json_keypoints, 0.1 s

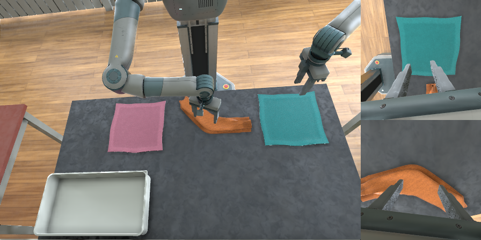R 508 18 74, 0 -1 -100, -40 -92 1, 90. L 459 419 211, 0 0 -100, 99 11 0, 49. Base. Camera 1016 15 1056, -45 -11 -89, 0 99 -12
{"right": {"points": [507.8, 18.9, 193.6, 529.6, 68.8, 73.3, 485.5, -32.3, 73.9]}, "left": {"points": [458.6, 418.3, 330.9, 493.2, 422.7, 210.9, 424.2, 414.9, 210.8]}, "base": [0.0, 0.0, 0.000]}

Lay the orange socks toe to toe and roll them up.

{"right": {"points": [506.0, 17.9, 158.0, 531.6, 69.5, 38.3, 481.3, -32.9, 37.7]}, "left": {"points": [458.8, 418.3, 330.9, 493.3, 422.7, 210.9, 424.4, 414.9, 210.8]}}
